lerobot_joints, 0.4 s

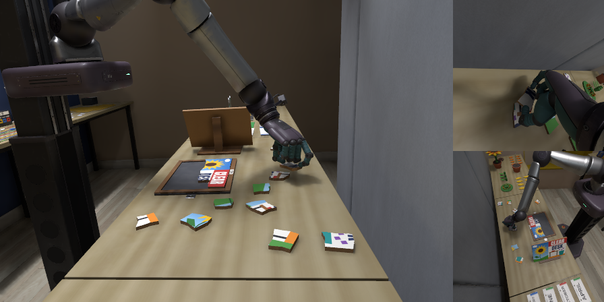R joints 25 82 38 81 60 -49 -60, 646 -56 33, 1 -1 -100, 77 -64 1, 27, tips 17 18 107, 16 77 108, 6 44 66, -10 40 59, -21 40 53. Torso joints 797. Base. Camera 580 -870 319, -13 95 -27, 99 11 -7
{"j1.pos": 25.2, "j2.pos": 81.9, "j3.pos": 38.0, "j4.pos": 81.4, "j5.pos": 59.9, "j6.pos": -49.3, "j7.pos": -59.7, "grip.pos": 28, "thumb_x.pos": 16.5, "thumb_y.pos": 18.1, "thumb_z.pos": 107.0, "index_x.pos": 16.1, "index_y.pos": 77.2, "index_z.pos": 107.8, "middle_x.pos": 6.2, "middle_y.pos": 43.5, "middle_z.pos": 66.4, "ring_x.pos": -9.9, "ring_y.pos": 40.2, "ring_z.pos": 58.7, "little_x.pos": -21.4, "little_y.pos": 40.2, "little_z.pos": 53.5, "t1.pos": 797.2, "forward.pos": 0.0, "left.pos": 0.0, "turn_left.pos": 0.0}

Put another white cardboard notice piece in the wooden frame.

{"j1.pos": 44.2, "j2.pos": 77.9, "j3.pos": 35.6, "j4.pos": 98.2, "j5.pos": 19.5, "j6.pos": -21.7, "j7.pos": -69.2, "grip.pos": 13, "thumb_x.pos": 16.5, "thumb_y.pos": 25.0, "thumb_z.pos": 105.0, "index_x.pos": 17.3, "index_y.pos": 69.1, "index_z.pos": 105.4, "middle_x.pos": 6.2, "middle_y.pos": 44.5, "middle_z.pos": 62.9, "ring_x.pos": -9.9, "ring_y.pos": 41.0, "ring_z.pos": 57.1, "little_x.pos": -21.4, "little_y.pos": 41.2, "little_z.pos": 51.5, "t1.pos": 797.2, "forward.pos": 0.1, "left.pos": 0.0, "turn_left.pos": 0.0}
